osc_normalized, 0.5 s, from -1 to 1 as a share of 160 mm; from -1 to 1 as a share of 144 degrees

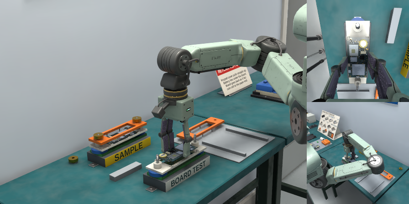R 558 137 81, 0 0 -100, 100 6 0, 53. Base. Camera -220 976 616, 68 -66 -33, -71 -71 -4

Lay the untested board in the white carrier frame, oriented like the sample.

[-0.003, -0.005, -0.052, 0.000, 0.000, 0.000, 0.26, 0.000, 0.000, 0.000]
